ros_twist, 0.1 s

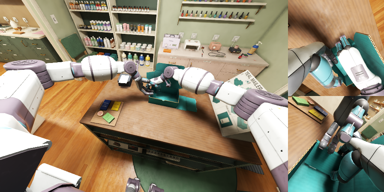R 714 88 43, 7 0 -100, 5 100 0, 38, tips 21 29 153, 30 87 154, 6 88 154. L 647 81 138, 3 -95 -32, 1 -32 95, 51, tips 21 -22 154, 30 -94 155, 6 -94 155. Base. Head 14 49. Camera 110 19 660, 64 16 -75, 25 -97 0

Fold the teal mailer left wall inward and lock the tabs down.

right_twist: {linear: {x: -0.003, y: 0.012, z: 0.003}, angular: {x: 0.00, y: 0.00, z: 0.00}}
right_gripper: {position: 0.021}
right_thumb: {thumb_x: 0.000, thumb_y: 0.000, thumb_z: 0.000}
right_index: {index_x: 0.000, index_y: -0.012, index_z: -0.004}
right_middle: {middle_x: 0.000, middle_y: -0.016, middle_z: -0.003}
left_twist: {linear: {x: -0.002, y: -0.039, z: 0.012}, angular: {x: -0.02, y: -0.05, z: -0.09}}
left_gripper: {position: 0.058}
left_thumb: {thumb_x: 0.000, thumb_y: 0.000, thumb_z: 0.000}
left_index: {index_x: 0.000, index_y: 0.000, index_z: 0.000}
left_middle: {middle_x: 0.000, middle_y: 0.000, middle_z: 0.000}
cmd_vel: {linear: {x: 0.000, y: 0.000}, angular: {z: 0.00}}
head: {pan: 0.00, tilt: 0.00}
